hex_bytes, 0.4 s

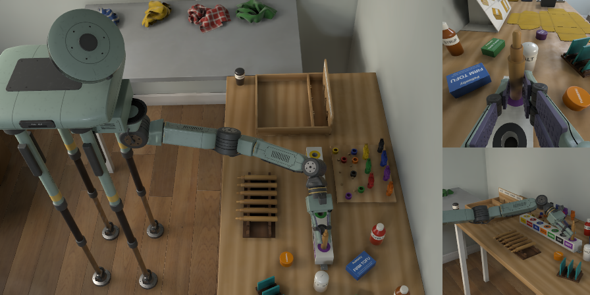R 241 1590 886, 6 48 -87, -100 0 -7, 19. Base. Camera 1680, -5 77 63, 100 7 0

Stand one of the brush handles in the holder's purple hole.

7EE802807800800800EA1800800800
